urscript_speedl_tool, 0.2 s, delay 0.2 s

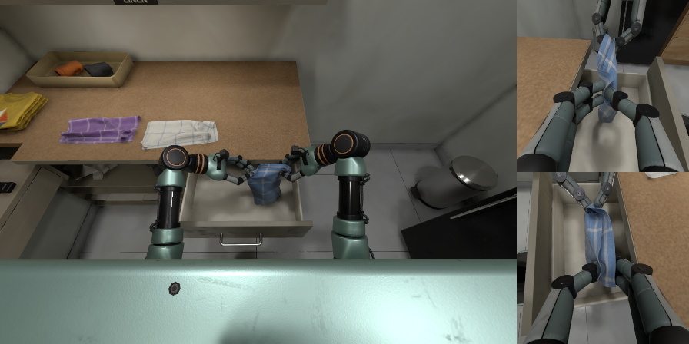R 83 564 328, -61 78 14, 9 -12 99, 0, tips 0 -5 146, 12 5 147, -12 5 148. L -34 566 328, 84 52 15, 13 8 -99, 0, tips 0 12 147, 12 -5 147, -12 -5 147. Base. Head 0 60. Camera 1418, 0 87 50, 100 0 0

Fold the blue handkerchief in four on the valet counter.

speedl(in_tool([-0.017, -0.046, 0.011, 0.10, 0.02, 0.00]), a=5) # right
rq_move(254) # right
set_thumb([0.000, 0.000, 0.000]) # right
set_index([0.000, 0.000, 0.000]) # right
set_middle([0.000, 0.000, 0.000]) # right
speedl(in_tool([-0.022, 0.049, 0.007, -0.13, -0.01, 0.00]), a=5) # left
rq_move(254) # left
set_thumb([0.000, 0.000, 0.000]) # left
set_index([0.000, 0.000, 0.000]) # left
set_middle([0.000, 0.000, 0.000]) # left
set_base([0.000, 0.000, 0.00])
set_head([0.00, 0.00])
